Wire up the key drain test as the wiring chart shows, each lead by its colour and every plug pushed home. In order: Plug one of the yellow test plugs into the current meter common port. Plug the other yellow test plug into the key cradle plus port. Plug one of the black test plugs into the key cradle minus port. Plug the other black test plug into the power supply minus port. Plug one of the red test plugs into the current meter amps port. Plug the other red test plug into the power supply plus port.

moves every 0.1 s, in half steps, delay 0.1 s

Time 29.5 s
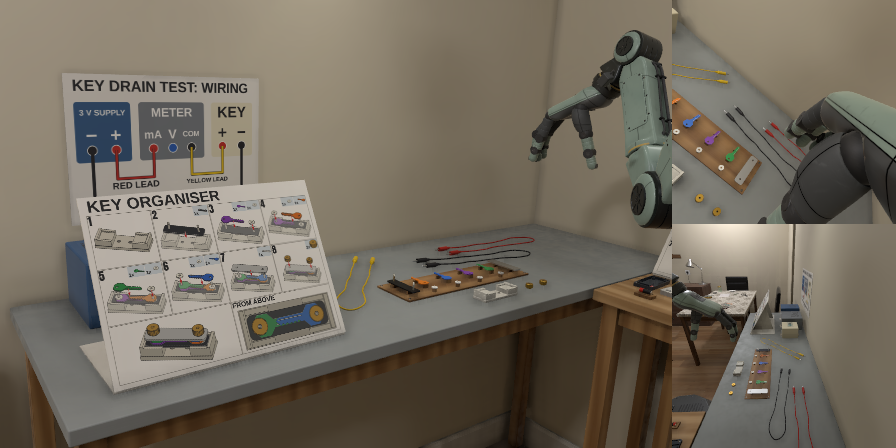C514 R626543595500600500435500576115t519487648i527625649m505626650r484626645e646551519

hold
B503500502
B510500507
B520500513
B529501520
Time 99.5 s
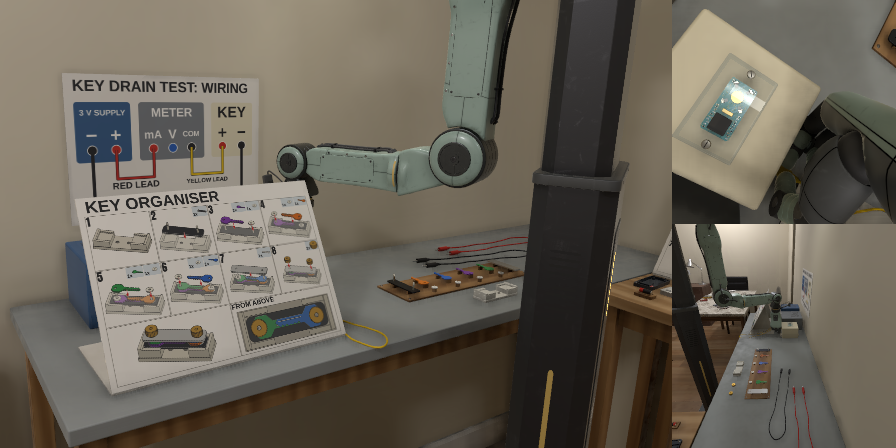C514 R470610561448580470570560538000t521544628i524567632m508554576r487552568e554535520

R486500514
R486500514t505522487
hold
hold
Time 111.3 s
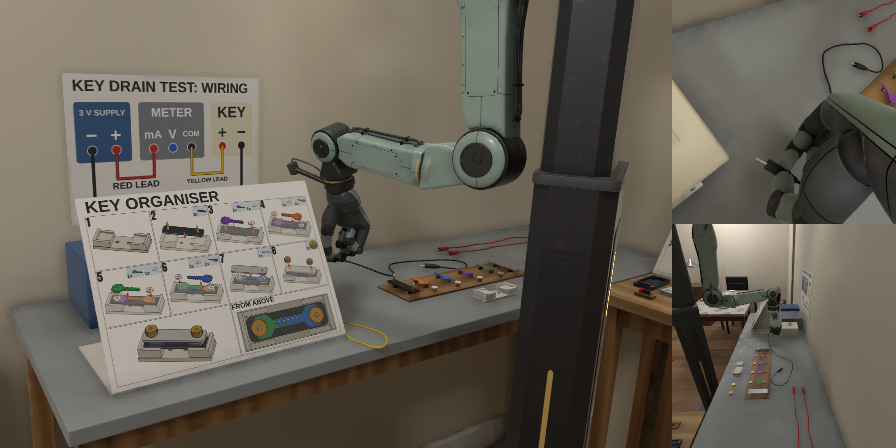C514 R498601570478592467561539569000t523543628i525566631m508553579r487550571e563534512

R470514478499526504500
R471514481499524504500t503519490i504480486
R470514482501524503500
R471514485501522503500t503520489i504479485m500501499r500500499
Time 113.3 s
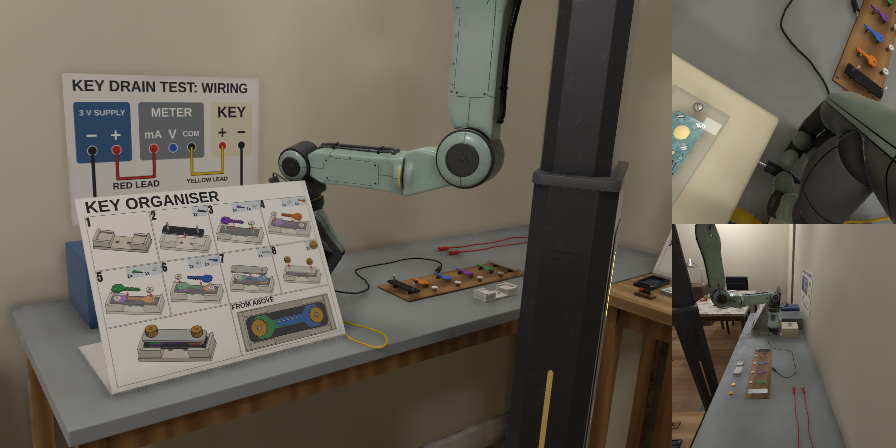C514 R484610564464591480580541543000t522543629i525565631m508554576r486552568e557535518

R500494506502498501500
R499492508
R497496507
R495502509
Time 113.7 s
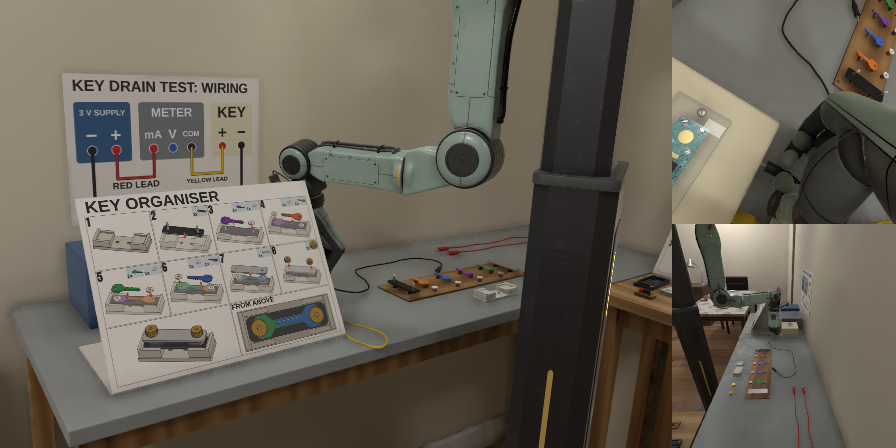C514 R484609565464591480580541544000t522543629i525565631m508554576r486552568e557535518

R492502510
R491502514
R499500502500500500500
R498498499
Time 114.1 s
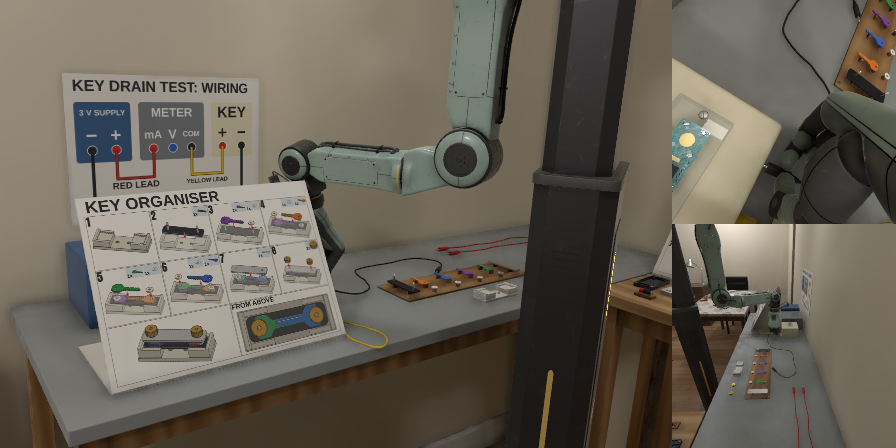C514 R484609566464591480580541545000t521543629i525565631m508554576r486552568e556535518

hold
hold
hold
hold
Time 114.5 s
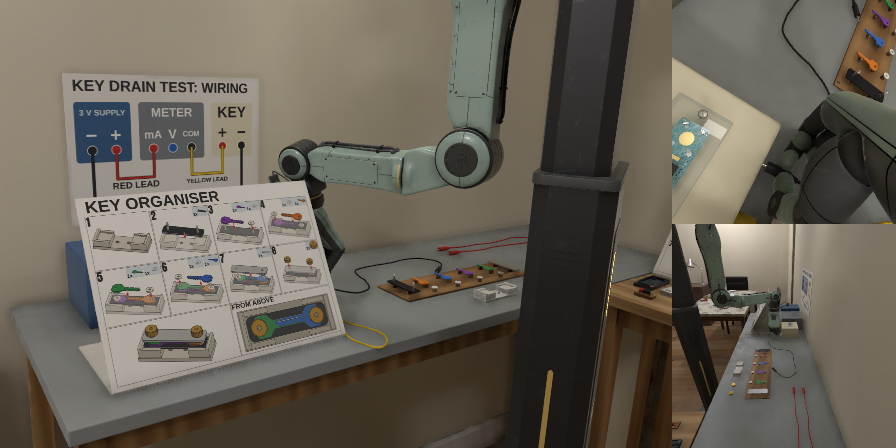C514 R484609565464591480580541544000t522543629i525565631m508554576r486552568e556535518

R498498499
R499498497
R501494496500502500500
R501492496
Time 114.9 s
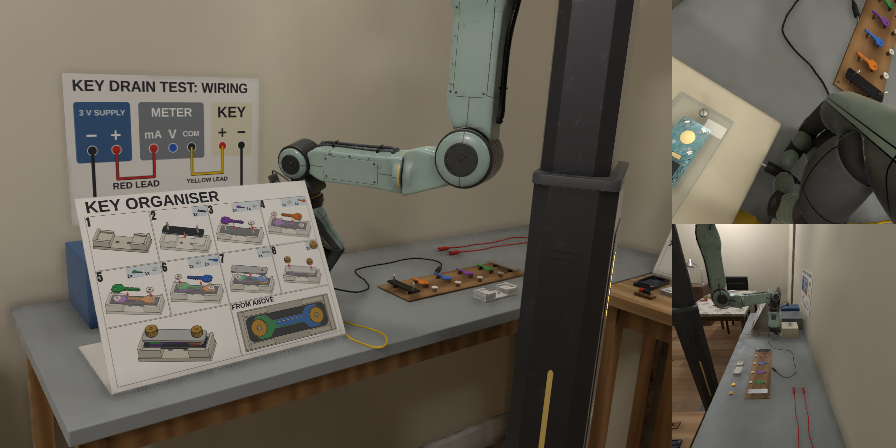C514 R484608565464591480580541544000t522543629i525565631m508554576r486552568e557535518

R501494496
R501498498
hold
hold
R499500502
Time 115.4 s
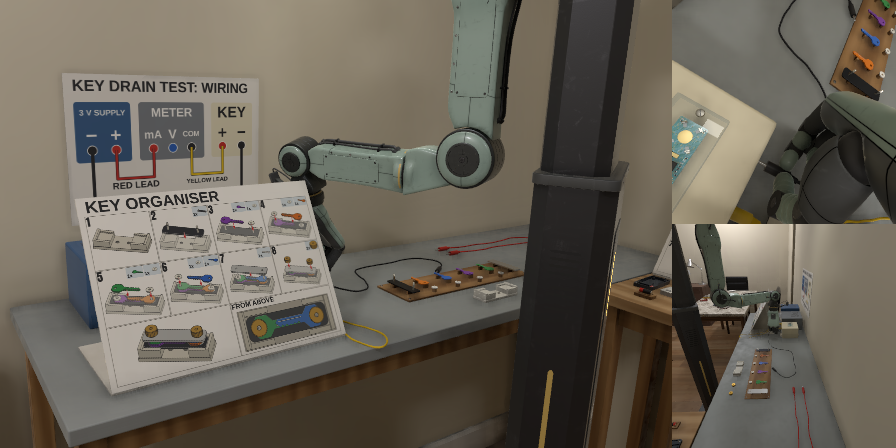C514 R484607565464591480580541544000t522543629i525565631m508554576r486552568e557535518

R499500504
R498502506
R495502507
R495502509
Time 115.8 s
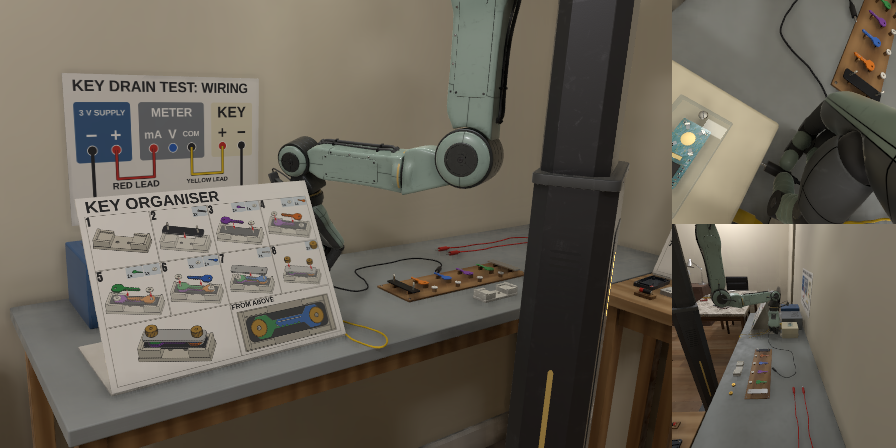C514 R483608565464591480580541544000t522543629i525566631m508554576r486552568e556535518

R500500500500500500500
R498498499
hold
hold
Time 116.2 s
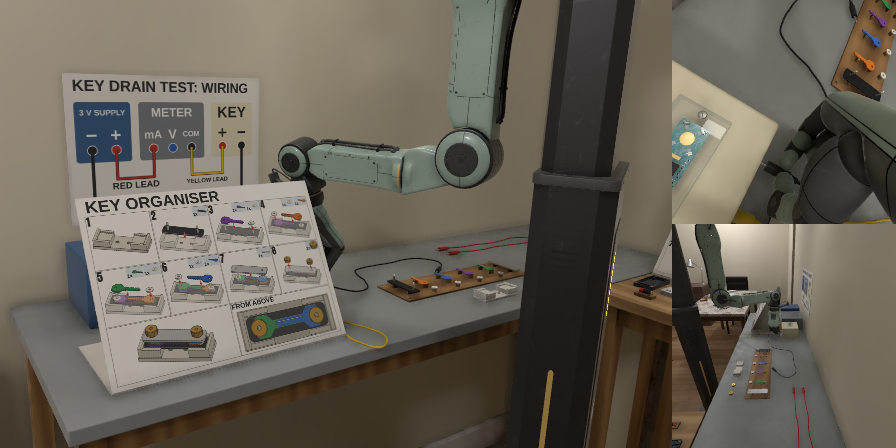C514 R483608565464591480580541544000t522543629i525566631m508554576r486552568e556535518

hold
hold
hold
R501500498501500503500
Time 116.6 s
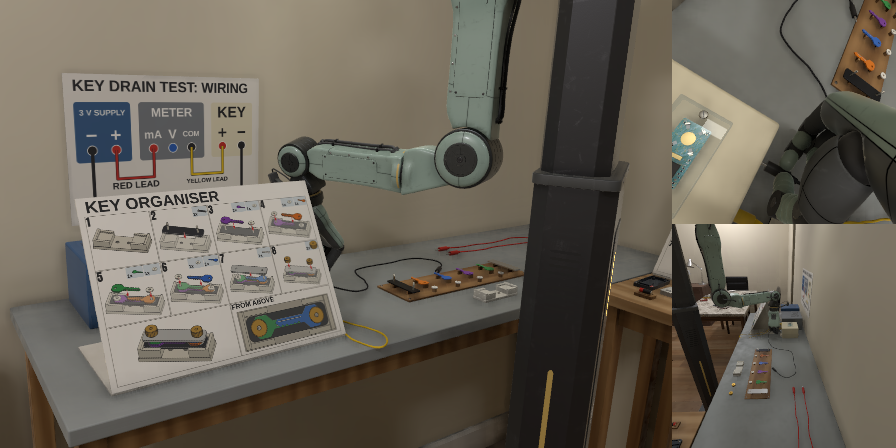C514 R483608565464591480580541544000t522543629i525566631m508554576r486552568e556535518

R503500497
R503506497
R503512499
hold
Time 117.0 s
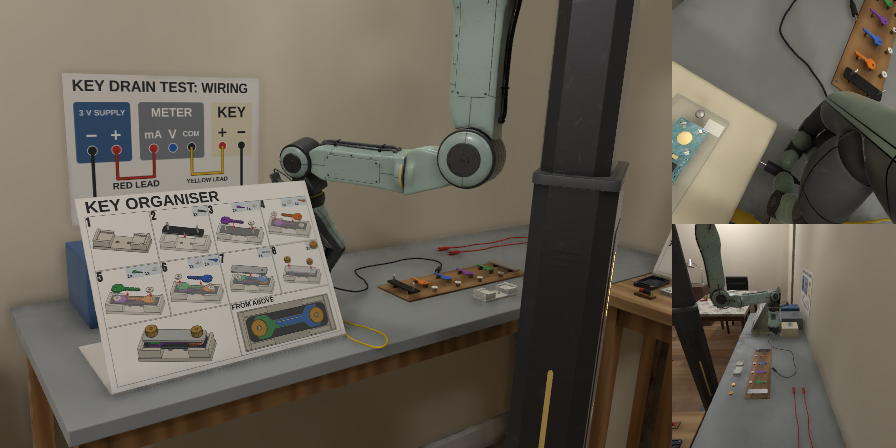C514 R484609565463591481580541544000t522543629i525566631m508554576r486552568e557535518

hold
hold
hold
R497500501
R496500505499500497500
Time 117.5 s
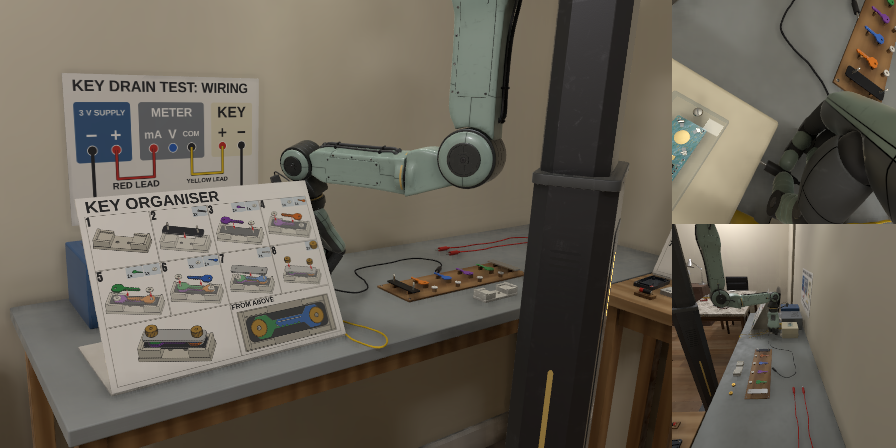C514 R484609565463591481580541544000t522543629i525566632m508554576r486552568e557535518

R495502507
R495502509500500500500
R491502512
R500500500500500500500
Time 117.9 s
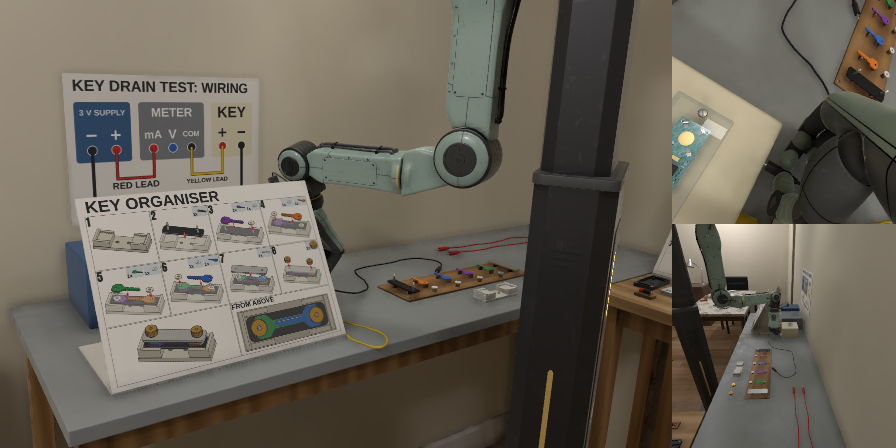C514 R484610566464591480580541544000t522543629i525566632m508554576r486552568e556535518

hold
hold
hold
R500498500
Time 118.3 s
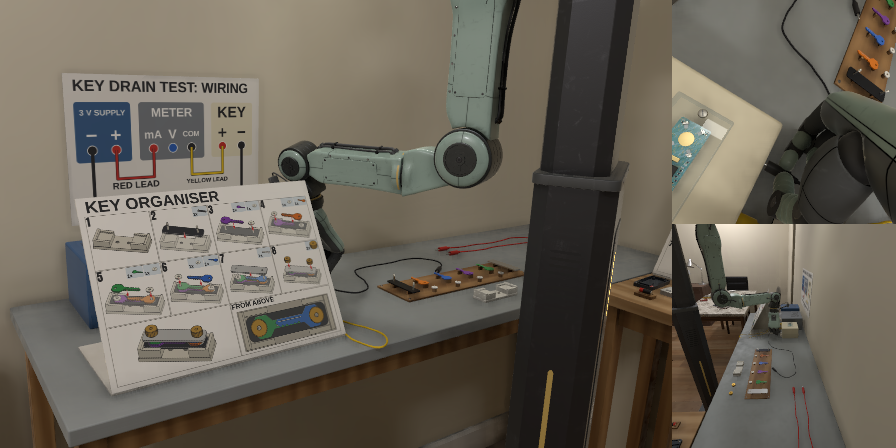C514 R484610566465591480580541544000t522543629i525566632m508554576r486552568e556535518

hold
hold
R501500498
R501498496
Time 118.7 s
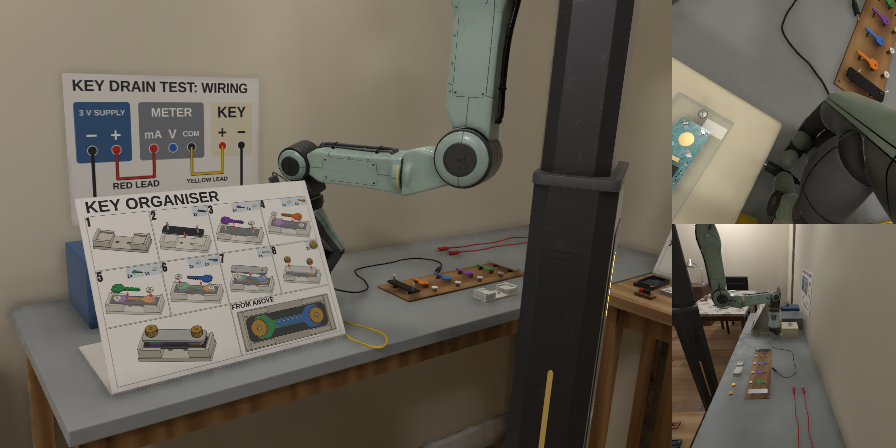C514 R484610566464591480580541544000t522543629i525566632m508554576r486552568e556535518

R502500494501500503500
R501502496
R503502499
hold
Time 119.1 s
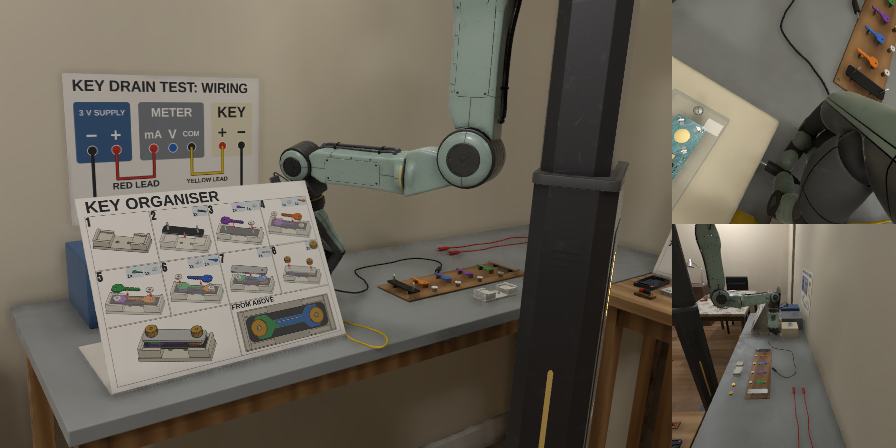C514 R484610565463591481580541544000t522543629i525566632m508554576r486552568e557535518

R500500500
hold
hold
R499500502
R497502503501500498500
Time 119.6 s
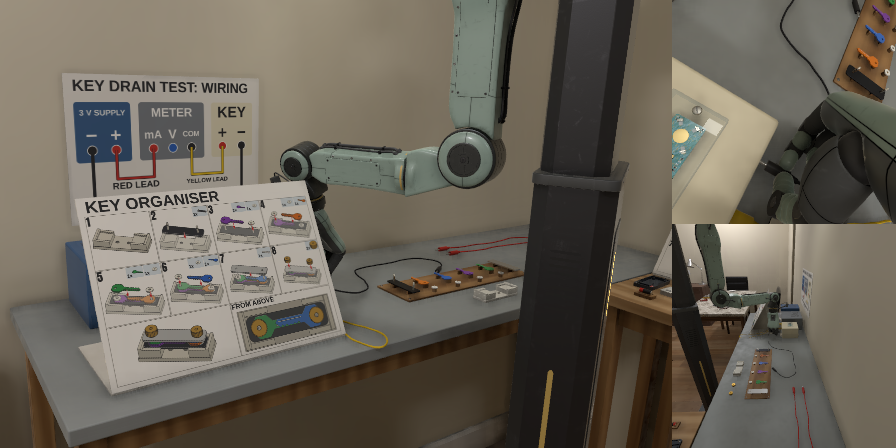C514 R484610565463591480580541544000t522543629i525566632m508554576r486552568e557535518

R495502507
R495502509
R495504509
R491502512
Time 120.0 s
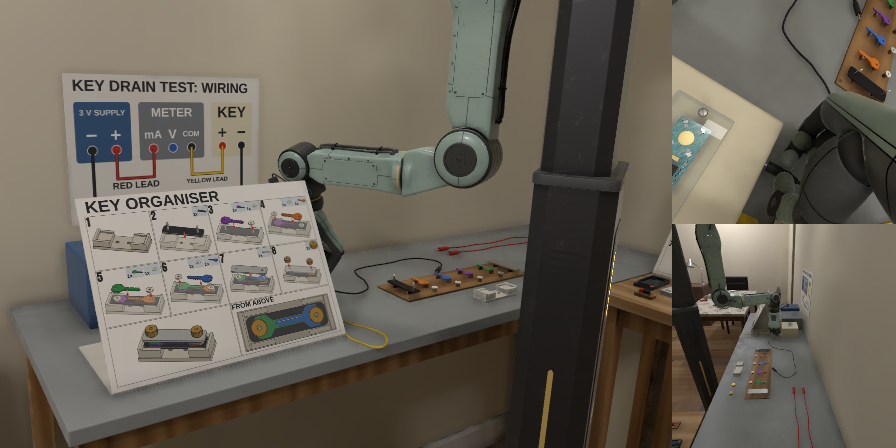C514 R484611566464591480580541544000t522543629i525566632m508554576r486552568e556535518

R499500502500500500500
R498498499
hold
hold
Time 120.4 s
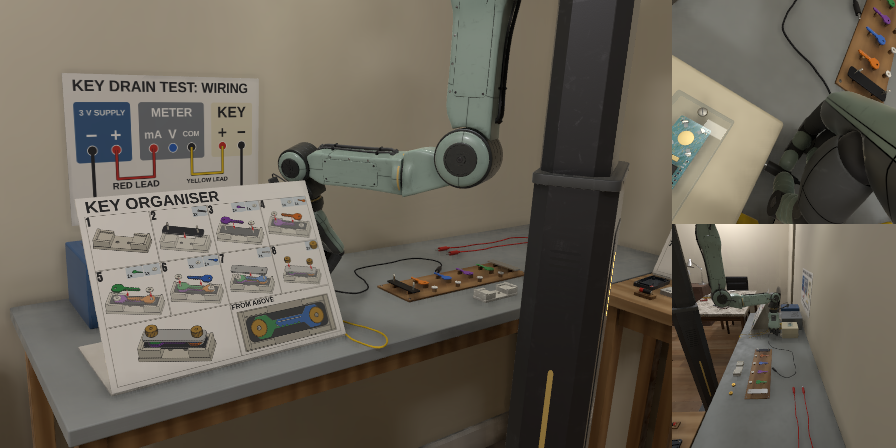C514 R484611565465591480580540544000t522543629i525566632m508554576r486552568e556535518

Ri506477481r500500499
hold
hold
R500498500
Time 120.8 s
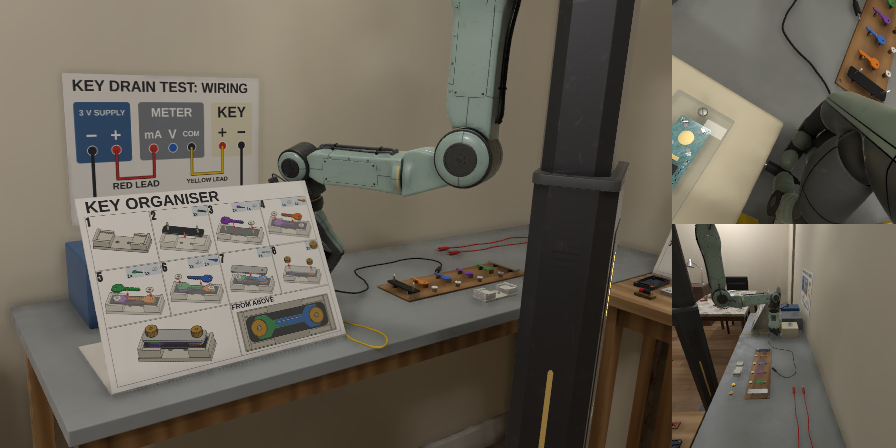C514 R484610565464591481580541544000t522543629i525566632m508554576r486552567e556535518

R501498498
R503494497499500502500
R507490498501500503500
R506492500
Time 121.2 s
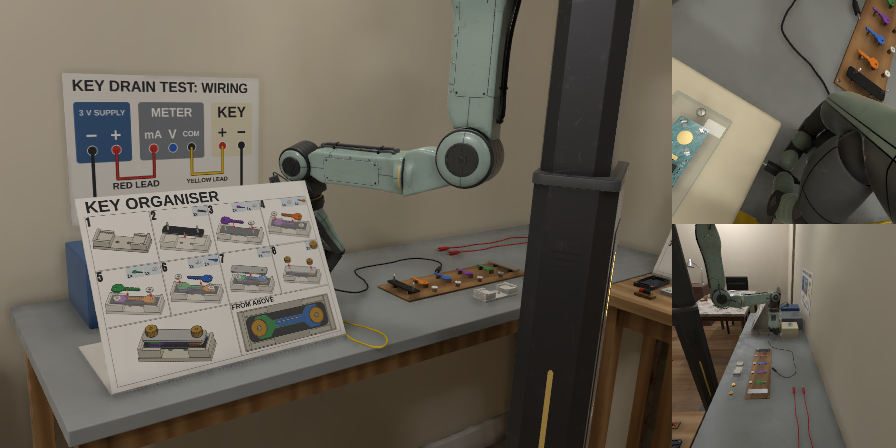C514 R484609565463591481580541544000t522543629i525566632m508554576r486552567e558535517

R502496501
hold
hold
R500500500500498500500
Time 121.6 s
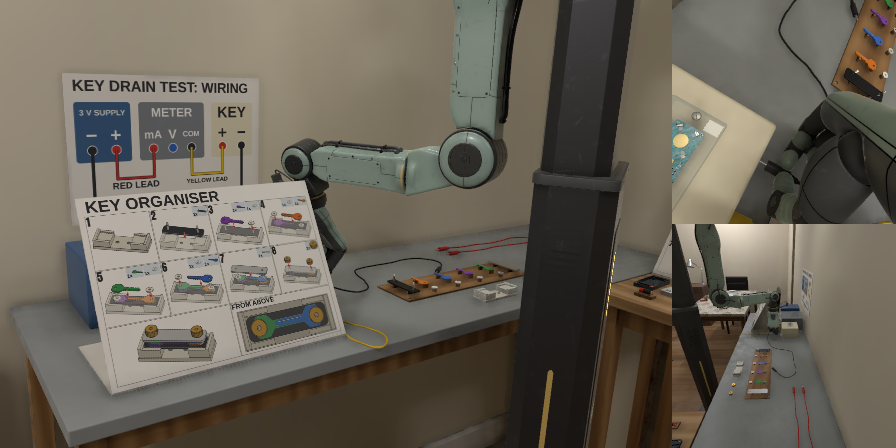C514 R484609565463591481580541544000t522543629i525566632m508554576r486552567e558535517

R499500502
R496502505500498500500
R495502507
R495502509
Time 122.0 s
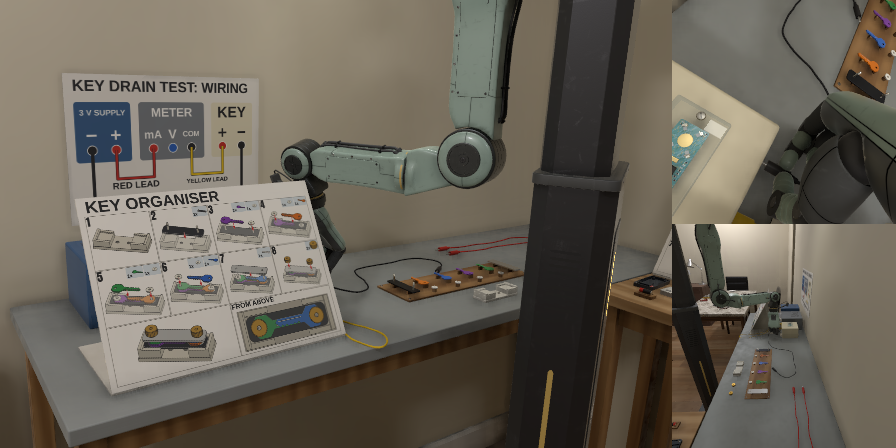C514 R484609566464591480579541545000t522543629i525566632m508554576r486552567e557535518

R492502510
R492504510
hold
R497502503
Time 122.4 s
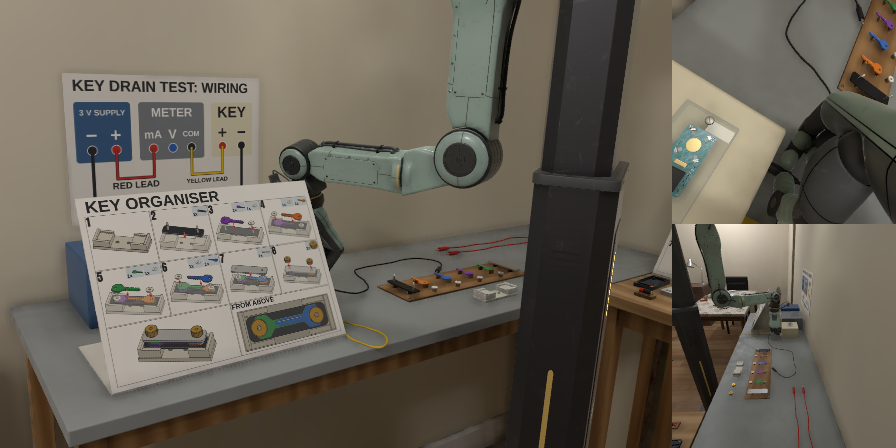C514 R483609567464591481579541545000t522543629i525566632m508554576r486552567e556535518

hold
hold
R493502506
R492502510
R491502514
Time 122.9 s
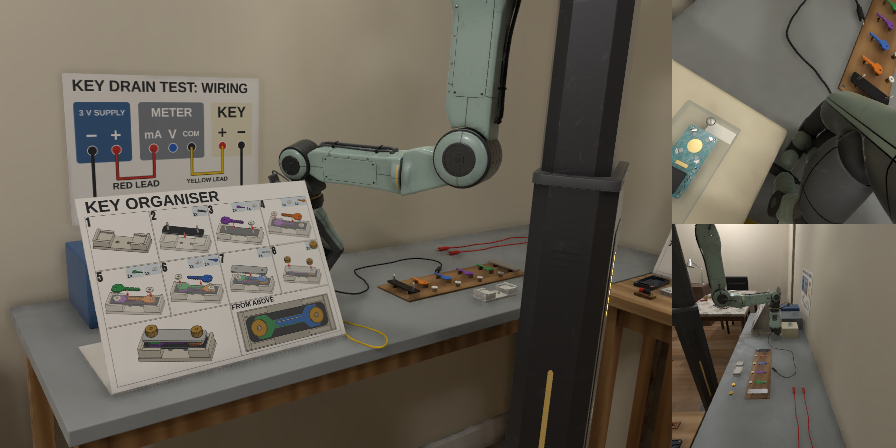C514 R483609568464591481579541545000t521543629i525566632m508554576r486552567e555535519

R488502515t506522488
R486500514
R488500515
R489500513
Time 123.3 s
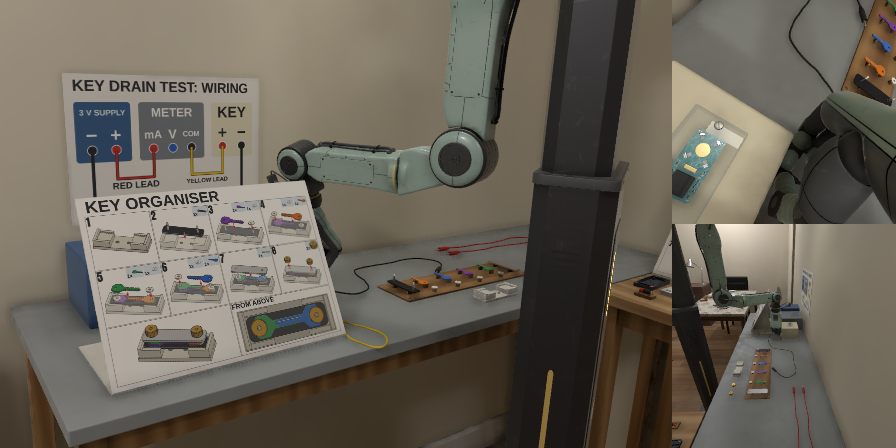C514 R482610569464591480579541545000t521543629i525566632m508554576r486552567e554535519

R488498515t504523486i505478484
hold
hold
hold
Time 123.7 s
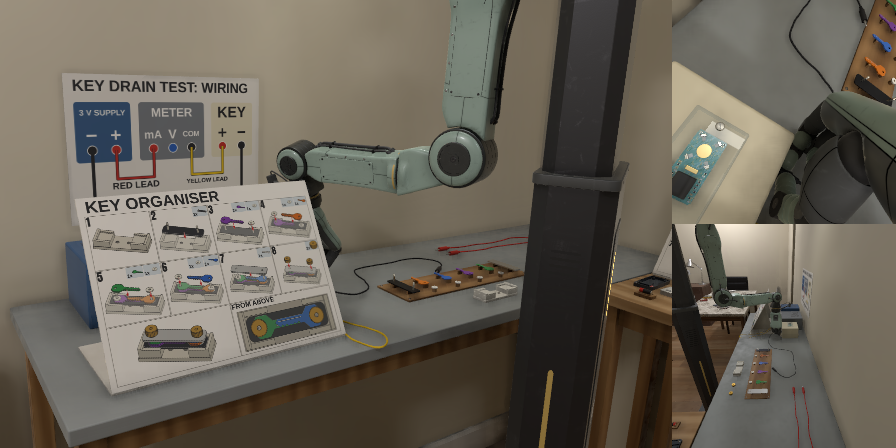C514 R482610569464591481579541545000t520544629i525566632m508554576r486552567e554535520

hold
R493498506
R498500499
R501500498
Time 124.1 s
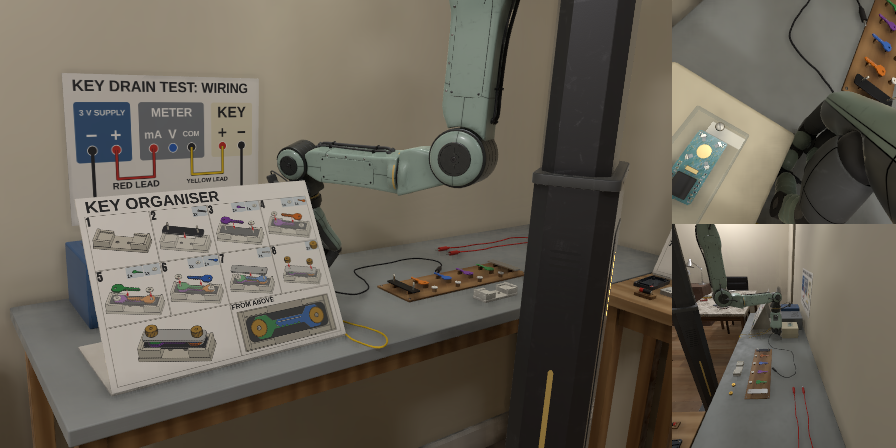C514 R482610569463591481579541545000t520544629i525566632m508554576r486552567e554535519

R501500496
hold
hold
hold
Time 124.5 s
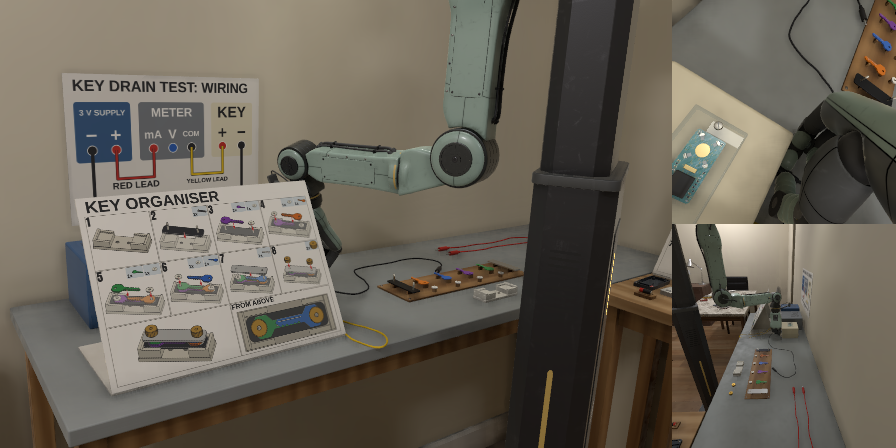C514 R482610569463591481579541545000t521544629i525566632m508554576r486552567e555535519

R500500500t502512494i502488493
Rt500501500i500499500
Rt500499500i500501500
hold
Rt500499499i500501499
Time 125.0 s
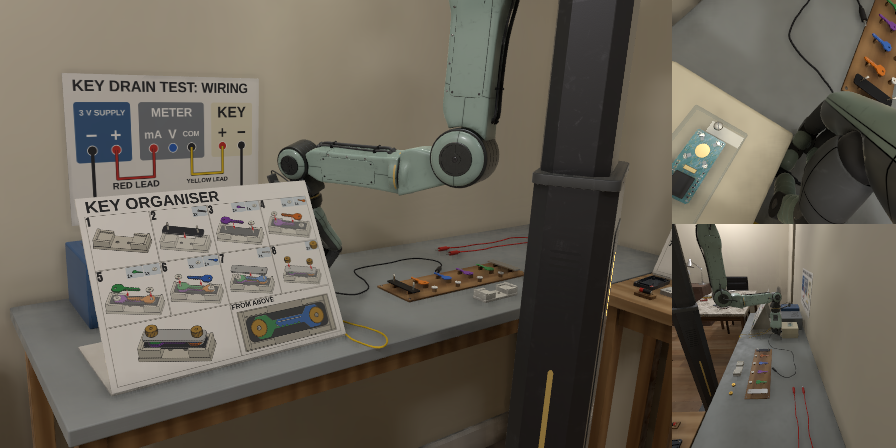C514 R482609569463591481579541545000t521542629i524567632m508554576r486552567e555535519

Rt500499500
Rt500495500i500505500m500500501r500500501
Rt501490500i499511499m500499506r500498505
Rt501492500i499509499m500498509r500499506
Rt501497500i499505499m500498509r500499506
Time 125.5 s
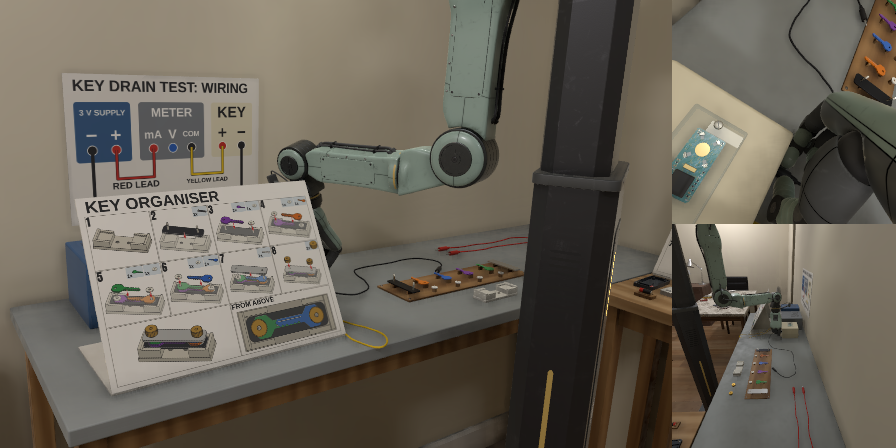C514 R482610569464591480579541545010t521535629i524575631m508553580r486551570e555535519

R499498502t501500500m499500507r501499506
R501492503t501499500i500502500r501499505
R505486504t501499500m500500503r500498505
R509480505i500501500r500499503
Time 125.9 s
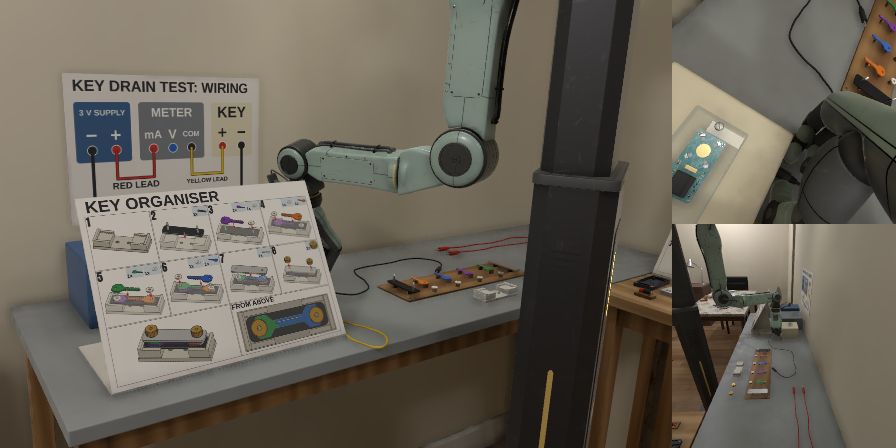C514 R482608569463591481579541545013t522533629i523579631m508553588r487550577e555535519

R514474508500496500500m500500501
R520470510501490498500
R524474511499484497500
R529482513499478497500
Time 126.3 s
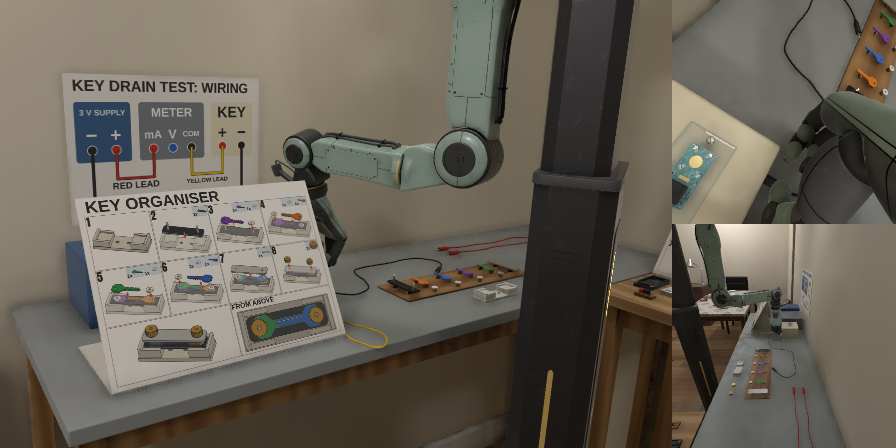C514 R486602571465591479577541550014t523533629i523579631m508552589r487549579e557535517

R532490516501476498500
R535494520501476498500
R539496521500472496500
R543498523500470496500
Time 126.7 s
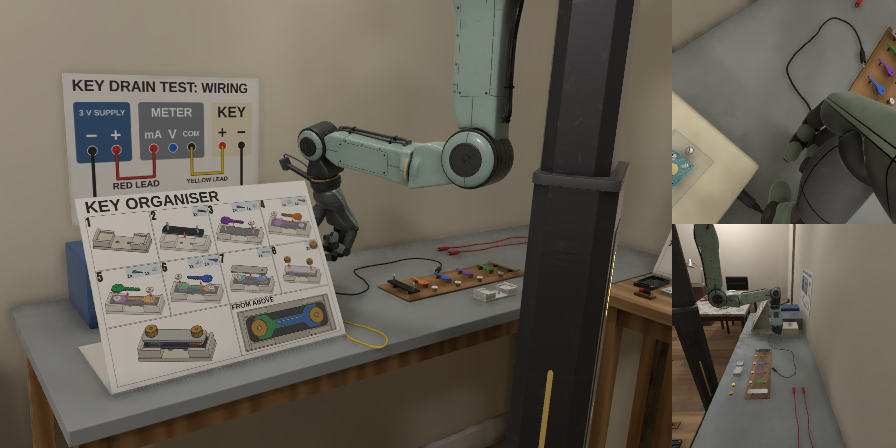C514 R495600575473592471565540565014t523533629i523579631m508552589r487549579e560535514

R543500527501468496500
R543500529504466495500
R542500531504466495500
R541500533502466494500
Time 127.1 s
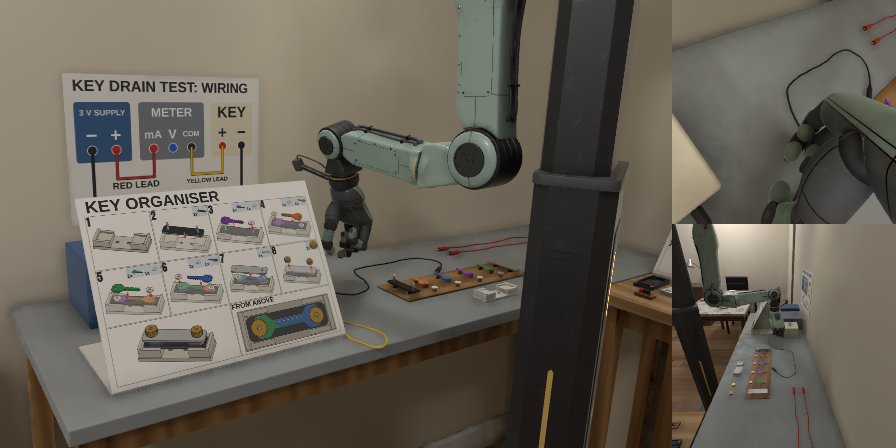C514 R504600581482593466549538578014t523533629i523579631m508552589r487549579e562534511

R540502534502464494500
R538502536504464495500
R538500536504466495500
R539498534504466495500
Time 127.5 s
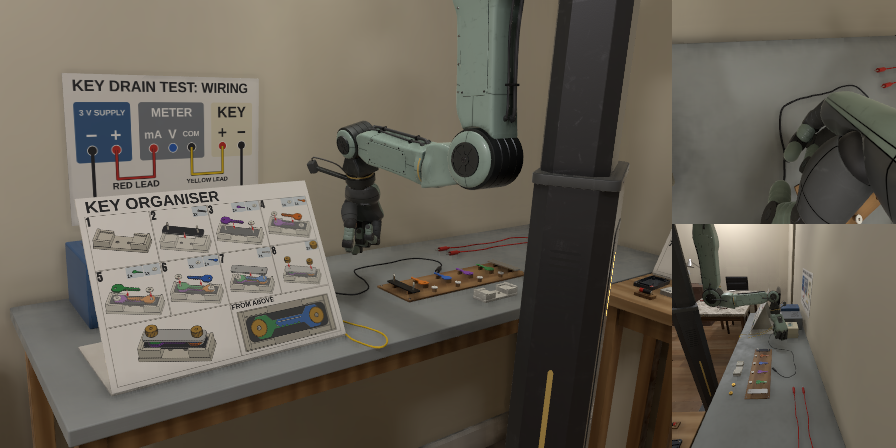C514 R514600588495593464527535590014t523533629i523579631m508552589r487549579e560534509

R537496533506466496500
R537496533506466496500
R537496533506464496500
R539494534505464498500
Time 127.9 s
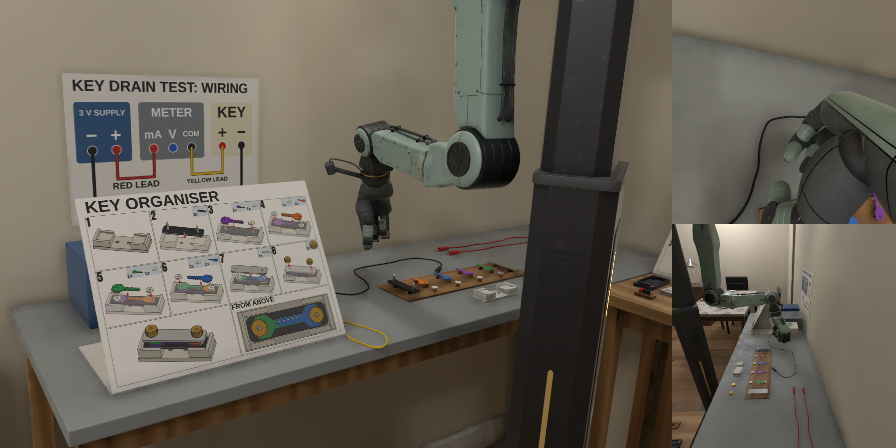C514 R523600596507594468503532595014t523533629i523579631m508552589r487549579e559534508

R537492531505466498500
R538490529506466496500
R538492529508466497500
R538494529507466498500
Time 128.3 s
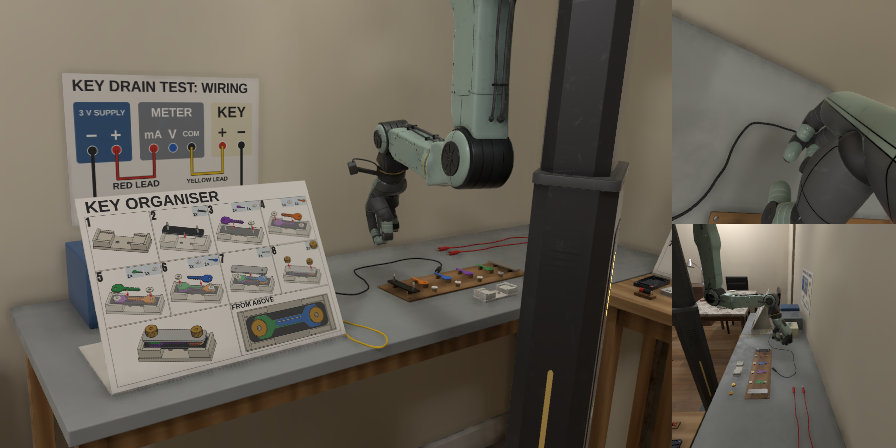C514 R532598604517595475477529593014t523533629i523579631m508552589r487549579e557534509

R538496529507464498500
R536498529508464497500
R537500527508466497500
R538504525507466498500
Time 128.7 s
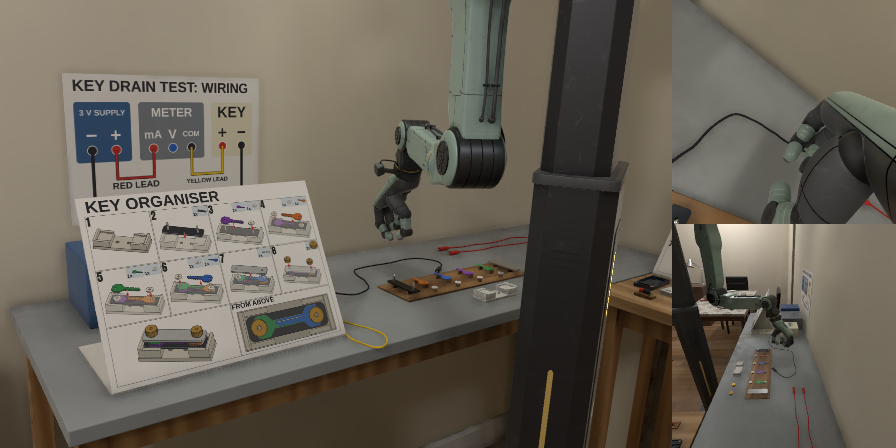C514 R540597611524596486453524585014t523533629i523579631m508552589r487549579e555535511

R538508525507466498500
R538510525509466499500
R536514524508466501500
R535518522506466500500
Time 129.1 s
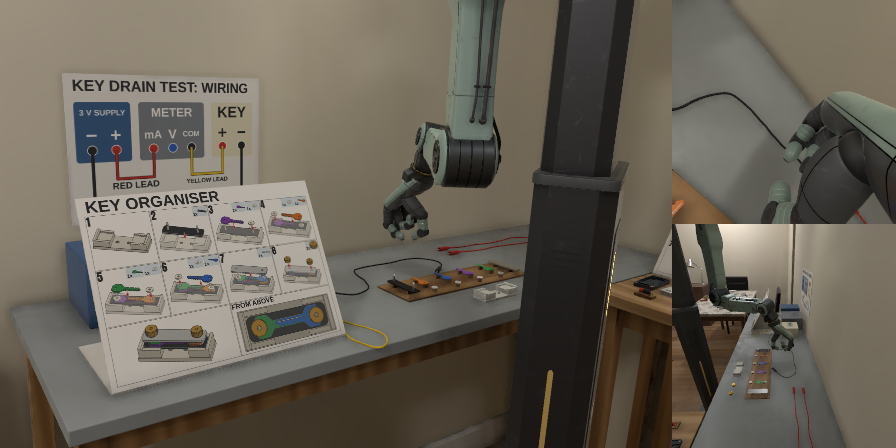C514 R549599617526597498432520571014t523533629i523579631m508552589r487549579e553535515

R535518522506466500500
R533518521506464502500
R532516518502464505500
R532516516500466506500
